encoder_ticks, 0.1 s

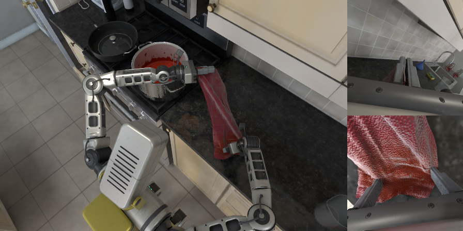R joints 104 36 -108 83 -71 64 -18, 548 -140 936, 16 27 -95, 87 -50 0, 99. L joints 132 43 -122 91 -37 0 173, 623 112 1255, 77 -63 -2, -60 -74 29, 2. Torso joints 359. Camera 68 -254 1996, 33 38 -86, 70 -71 -5
3236,2457,814,2987,1235,2779,1846,99,3545,2538,661,3085,1624,2051,4021,2,359

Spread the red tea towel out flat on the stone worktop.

3222,2479,826,2956,1252,2809,1740,99,3662,2459,482,3124,1787,1954,4026,0,359
